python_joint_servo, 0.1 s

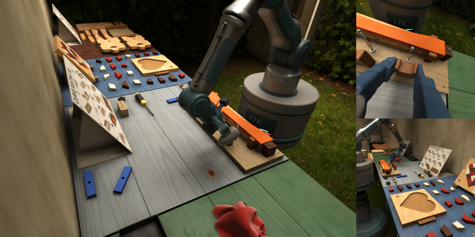R joints 8 46 100 12 76 6, 434 -4 76, -62 29 -73, 39 92 4, 43. Torso joints 173. Base. Camera 1054 260 597, -62 -53 -58, -66 75 3
arm.servo_j([0.137, 0.811, 1.749, 0.213, 1.318, 0.111])
arm.gripper.move(0.043)
torso.move(0.173)
base.move(0.000, 0.000, 0.000)

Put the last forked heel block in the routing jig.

arm.servo_j([0.121, 0.808, 1.741, 0.189, 1.335, 0.150])
arm.gripper.move(0.033)
